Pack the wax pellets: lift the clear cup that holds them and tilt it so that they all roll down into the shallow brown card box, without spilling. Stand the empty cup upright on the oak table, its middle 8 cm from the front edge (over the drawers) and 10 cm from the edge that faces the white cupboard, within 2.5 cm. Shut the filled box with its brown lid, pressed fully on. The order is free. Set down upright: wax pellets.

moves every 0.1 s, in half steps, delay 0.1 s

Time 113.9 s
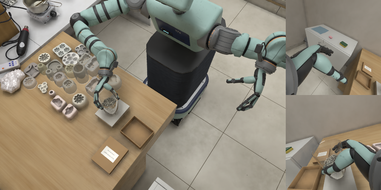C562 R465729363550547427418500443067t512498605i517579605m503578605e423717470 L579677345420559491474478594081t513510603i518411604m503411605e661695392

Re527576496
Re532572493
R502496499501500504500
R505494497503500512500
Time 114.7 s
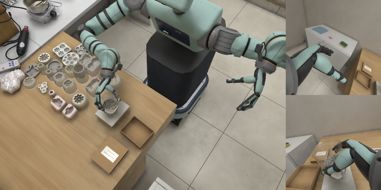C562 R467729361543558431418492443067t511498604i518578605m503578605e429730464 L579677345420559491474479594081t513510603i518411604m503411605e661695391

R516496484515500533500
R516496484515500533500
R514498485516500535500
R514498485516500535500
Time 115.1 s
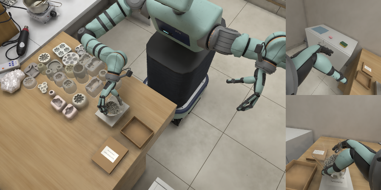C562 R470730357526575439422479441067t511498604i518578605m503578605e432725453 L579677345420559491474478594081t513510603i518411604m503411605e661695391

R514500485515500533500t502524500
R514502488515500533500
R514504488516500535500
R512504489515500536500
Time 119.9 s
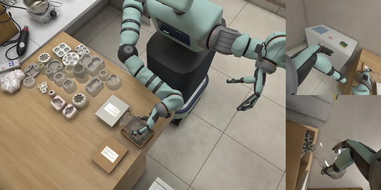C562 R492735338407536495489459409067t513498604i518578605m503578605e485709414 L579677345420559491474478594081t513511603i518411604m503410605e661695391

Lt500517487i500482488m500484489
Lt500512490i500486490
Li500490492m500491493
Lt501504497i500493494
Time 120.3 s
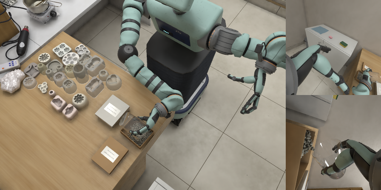C562 R492735338407536495489459409067t513498604i518578605m503578605e485709414 L579677345420559491474478594081t512528592i518395596m503395595e661695391

hold
Li500496496
Lt500500499i500497495
Li500497495
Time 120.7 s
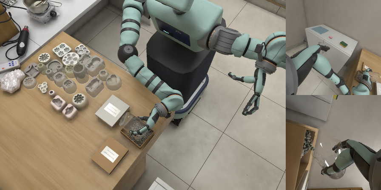C562 R492735338407536495489459409067t513498604i518578605m503578605e485709414 L579677345420559491474478594081t513531590i517391593m503390591e661695391

Li501497496
Li500500499
hold
R497494507 Li500502501
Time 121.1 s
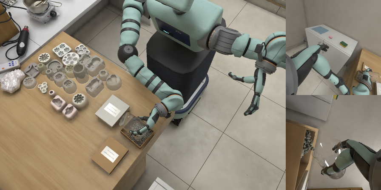C562 R492735338407536495489459409067t513498604i518578605m503578605e485709414 L579677345420559491474478594081t513531589i518388589m503389591e661695391

R494492509
R492488513
R490486514
R491488511
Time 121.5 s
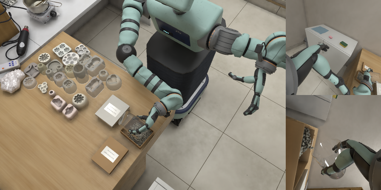C562 R491734340407536494490459410067t513498604i518578605m503578605e483709415 L579677345420559491474478594081t513531589i518390590m503389591e661695391

R494492509
hold
hold
hold
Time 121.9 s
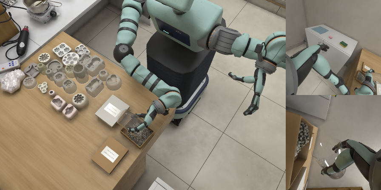C562 R490732341407536494489459409067t513498604i518578605m503578605e481709415 L579677345420559491474478594081t513531589i518390590m503389591e661695391

R501496504e508484497
Re510468493
Re514460493
R499496503500502500500
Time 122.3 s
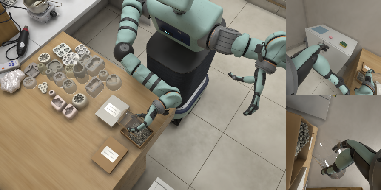C562 R490732341407536494490459410067t513498604i518578605m503578605e481706415 L579677345420559491474478594081t513531589i518390590m503389591e661695391

Re509486499
hold
hold
hold
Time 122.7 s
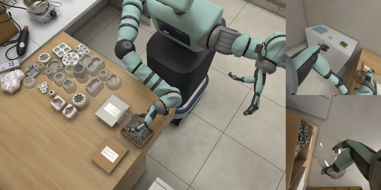C562 R490732341407535495489459410067t513498604i518578605m503578605e483702414 L579678345420559491474478594081t513531589i518390590m503389591e661695391

hold
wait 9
R501496504498500494500
R503494505496500491500
Le492514481
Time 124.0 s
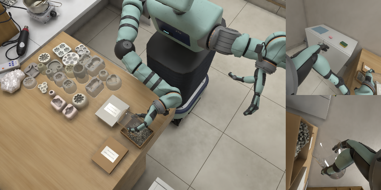C562 R490732341407537495488459410067t513498604i518578605m503578605e482702414 L579677345420559491474478594081t513531589i518390590m503389591e661695391

Le482528464
Le481530462
Le480528463
Le478522464
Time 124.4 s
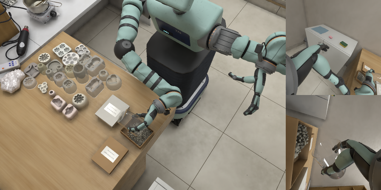C562 R491732341408539495487458410067t513498604i518578605m503578605e482702414 L579678345420559491474478594081t513531589i518390590m503389591e659700386

Le477524463
R502494506497500492500e498498501 L495496503497502499500e480520470
R505494507491500480500e494496502 L488500501495506496500
R508490509488500472500 L477502499488514493500
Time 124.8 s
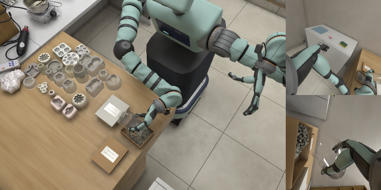C562 R491732341409542494486458410067t513498604i518578605m503578605e481702414 L579678345420559491474479594081t513531589i518390590m503389591e654705379

R511494509487500467500 L463508496484520491500
R507492507486502466500 L454510493482524491500
R507492510486502466500 L450512491479526490500
R509492516487500467500 L450512491476528490500
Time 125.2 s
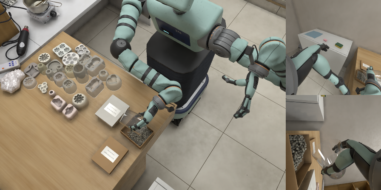C562 R493732342422561490475454415067t513498604i518578605m503578605e477701415 L572680343423563496487491599081t513531589i518390590m503389591e651706375

R510492522489500466500e471500508 L451512492476528490500
R511490527489500466500e470500509 L451512492479526490500
R510490529489500466500e466506511 L449514493479526490500
R508492529491500465500e467510513 L448514492476528490500
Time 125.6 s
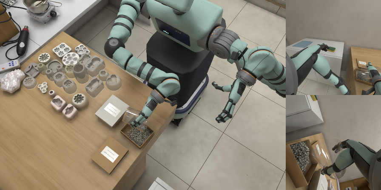C562 R496731345440578483463454419067t513498604i518578605m503578605e471702417 L561684341428570500507507599081t513531589i518390590m503389591e647707370

R508492529491500465500e469510514 L450516491476528490500
R510492529491500465500 L451516492476528490500e479506480
R510492529491500465500 L451516492479528490500e478504479
R509494528491500465500 L450516491479528490500e474502476
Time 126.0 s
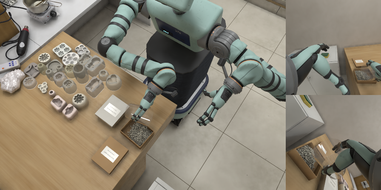C562 R499730351463590476452459422067t513498604i518578605m503578605e463704420 L550688338435576502529523593081t513531589i518390590m503389591e643707366

R508494529489498466500 L448518492476528490500e470506474
R509496530489498466500 L448518492476528490500e468506474
R509496530489498466500 L448518492479526490500e468506474
R511496531489496466500 L449518493479526490500e469504475
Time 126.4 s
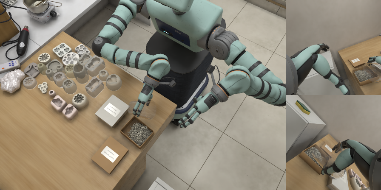C562 R501730357487594468443467424067t512498604i518578605m503578605e456708424 L538693336442582502551534579081t513531589i518390590m503389591e637707361

R511500531489496466500 L451520492476528490500
R510500529489496466500 L451520492476528490500
R510500529489494466500 L448522492479528490500
R509500530489494466500 L448522492479528490500
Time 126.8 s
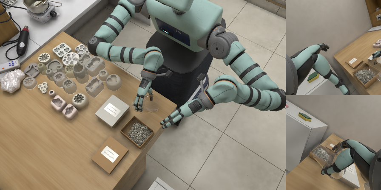C562 R505730362513591460438476425067t512498604i518578605m503578605e449715430 L528698333450586499568541561081t513531589i518390590m503389591e629707355

R509502530489496466500 L448522492476528490500
R510506529489496466500 L449524493476528490500
R510512525487496467500 L449524493479526490500
R507518522486496466500 L449524493479526490500
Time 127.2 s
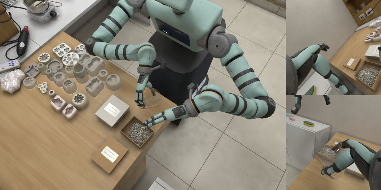C562 R508731368537581454436486424067t512498604i518578605m503578605e444724438 L517704331456590494583543537081t513531589i518390590m503389591e618712350

R505524518486496466500e481552554 L449524493478528489500
R504530517486498466500 L449526493478528489500
R489498498502500503500 L503496505507492503500
hold
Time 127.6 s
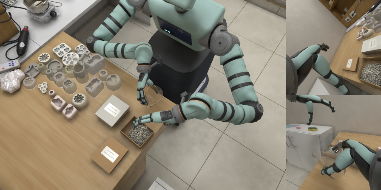C562 R511732371549570449436490424067t512498604i518578605m503578605e441730446 L507709329462592488591540512081t513531589i518390590m503389591e605716347

R494502495505500504500 L508496504
L494502502502498499500
hold
R501498504e497494499
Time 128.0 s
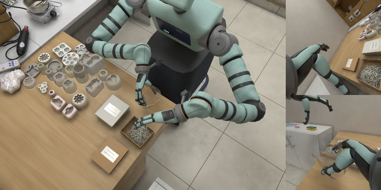C562 R509733370548571449436490424067t512498604i518578605m503578605e441729445 L510708329460591491588541523081t513531589i518390590m503389591e610715348

Re493486500
Re490478500
Re493478500
hold
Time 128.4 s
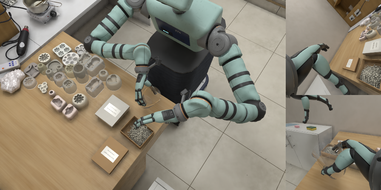C562 R508733370548571449436490424067t512498604i518578605m503578605e440727444 L510707330460591491588541523081t513531589i518390590m503389591e611714348

hold
hold
hold
Re494486499
R502496503e482450495
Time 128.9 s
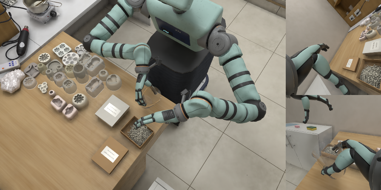C562 R509733370548572450436490424067t512498604i518578605m503578605e440725444 L510707329460591491588541523081t513531589i518390590m503389591e611714348

Re478422493
Re480410492
Re487410492
Re493416493
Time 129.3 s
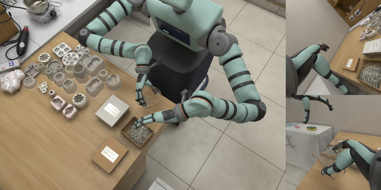C562 R509733370548571449436489424067t512498604i518578605m503578605e436711442 L510707330460591491588541523081t513531589i518390590m503389591e611714348

R498496501e498446497
Rt503528499e498482501
hold
hold
